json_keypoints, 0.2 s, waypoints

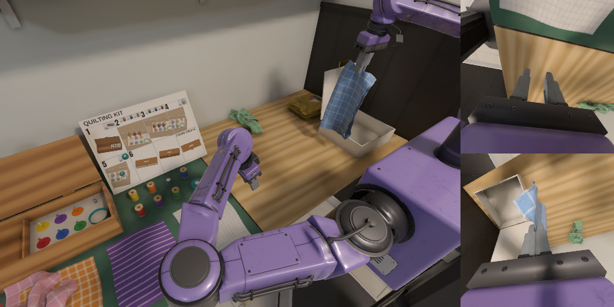R 447 -275 387, 11 -2 -99, 17 99 0, 4. L 395 228 139, 1 -31 -95, 100 4 0, 30. Base. Camera 4 541 717, 64 -38 -67, -53 -85 -2
{"right": {"points": [434.6, -273.2, 506.7, 445.3, -287.1, 387.4, 449.3, -263.7, 387.4]}, "left": {"points": [393.9, 264.7, 253.2, 419.9, 228.8, 139.0, 370.0, 226.6, 139.2]}, "base": [0.0, 0.0, 0.000]}

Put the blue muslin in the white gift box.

{"right": {"points": [435.5, -304.9, 505.0, 446.0, -319.0, 385.7, 450.6, -295.6, 385.7]}, "left": {"points": [394.1, 264.7, 253.1, 420.1, 228.9, 138.9, 370.3, 226.7, 139.1]}}
